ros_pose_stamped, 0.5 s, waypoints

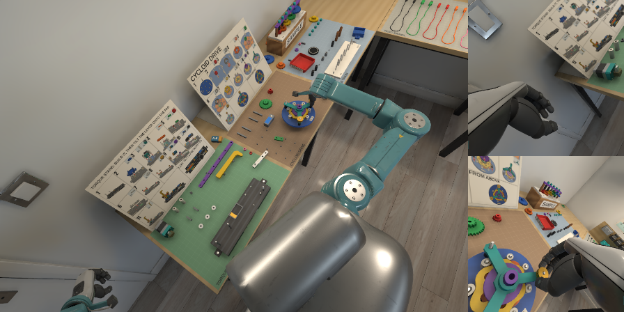R 347 -660 89, 1 0 -100, 31 -95 0, 15, tips 14 31 124, 24 62 124, 5 61 125. L 571 318 143, -1 0 -100, -95 30 1, 16, tips 15 -31 125, 24 -63 126, 7 -63 126. Base. Camera 156 47 916, 36 -33 -87, -83 -55 -13
right_pose: {position: {x: 0.3467, y: -0.6598, z: 0.0890}, orientation: {x: -0.988, y: -0.155, z: -0.005, w: 0.001}}
right_gripper: {position: 0.0155}
right_thumb: {thumb_x: 0.0143, thumb_y: 0.0313, thumb_z: 0.1237}
right_index: {index_x: 0.0238, index_y: 0.0623, index_z: 0.1241}
right_middle: {middle_x: 0.0052, middle_y: 0.0612, middle_z: 0.1248}
left_pose: {position: {x: 0.5706, y: 0.3183, z: 0.1434}, orientation: {x: 0.592, y: -0.806, z: -0.003, w: 0.002}}
left_gripper: {position: 0.0164}
left_thumb: {thumb_x: 0.0150, thumb_y: -0.0312, thumb_z: 0.1248}
left_index: {index_x: 0.0244, index_y: -0.0627, index_z: 0.1260}
left_middle: {middle_x: 0.0065, middle_y: -0.0625, middle_z: 0.1255}
base: {forward: 0.0000, left: 0.0000, turn_left: 0.000}

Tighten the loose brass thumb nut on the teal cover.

right_pose: {position: {x: 0.3478, y: -0.6608, z: 0.0901}, orientation: {x: -0.999, y: 0.039, z: -0.001, w: 0.000}}
right_gripper: {position: 0.0004}
right_thumb: {thumb_x: 0.0181, thumb_y: 0.0602, thumb_z: 0.1117}
right_index: {index_x: 0.0216, index_y: 0.0530, index_z: 0.1210}
right_middle: {middle_x: 0.0055, middle_y: 0.0469, middle_z: 0.1185}
left_pose: {position: {x: 0.5710, y: 0.3184, z: 0.1436}, orientation: {x: 0.592, y: -0.806, z: -0.003, w: 0.002}}
left_thumb: {thumb_x: 0.0151, thumb_y: -0.0306, thumb_z: 0.1248}
left_index: {index_x: 0.0244, index_y: -0.0628, index_z: 0.1259}
left_middle: {middle_x: 0.0065, middle_y: -0.0626, middle_z: 0.1256}
base: {forward: 0.0000, left: -0.0002, turn_left: 0.000}
